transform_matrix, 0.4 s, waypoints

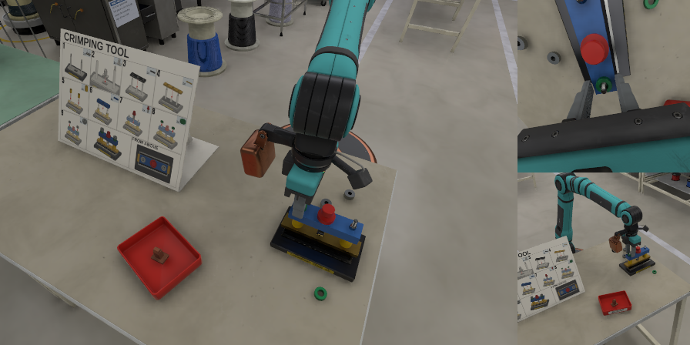R 740 139 112, -1 0 -100, 100 5 -1, 35. Base. Camera 1091 219 564, -61 -31 -73, -48 88 3
matrix: -0.048 0.999 -0.005 0.740 0.999 0.048 0.000 0.139 0.001 -0.005 -1.000 0.112; gripper: 0.035
base: 0.000 0.000 0.000

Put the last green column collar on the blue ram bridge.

matrix: -0.048 0.999 -0.005 0.760 0.999 0.048 0.001 0.158 0.001 -0.005 -1.000 0.157
